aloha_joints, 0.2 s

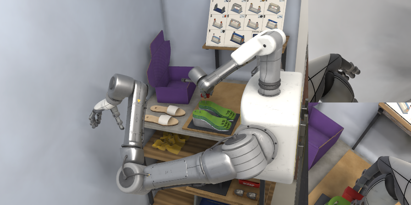R joints 20 87 -45 125 45 -105 141, 446 -586 148, -1 -12 -99, -8 -99 12, 13, tips 16 35 134, 25 64 136, 7 64 135, -11 58 131. L joints 63 18 -33 106 29 -116 57, 674 36 353, 0 0 -100, -100 0 0, 104, tips 9 10 133, 25 -112 135, 6 -113 135, -11 -113 131. Torso joints 789. Base. Camera -33 951 1119, 40 -75 -52, -91 -38 -14
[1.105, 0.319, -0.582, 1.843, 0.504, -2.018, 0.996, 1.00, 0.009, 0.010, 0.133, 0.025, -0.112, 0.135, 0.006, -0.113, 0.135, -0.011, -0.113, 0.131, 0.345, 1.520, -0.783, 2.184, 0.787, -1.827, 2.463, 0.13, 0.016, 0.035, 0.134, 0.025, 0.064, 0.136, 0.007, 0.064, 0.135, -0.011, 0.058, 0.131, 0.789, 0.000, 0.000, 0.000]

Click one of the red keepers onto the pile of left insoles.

[1.105, 0.319, -0.582, 1.845, 0.504, -2.020, 0.997, 1.00, 0.009, 0.010, 0.133, 0.025, -0.112, 0.135, 0.006, -0.113, 0.135, -0.011, -0.113, 0.131, 0.378, 1.486, -0.785, 2.179, 0.791, -1.868, 2.459, 0.00, 0.017, 0.047, 0.130, 0.024, 0.055, 0.133, 0.006, 0.059, 0.133, -0.011, 0.059, 0.131, 0.789, 0.000, 0.000, 0.000]
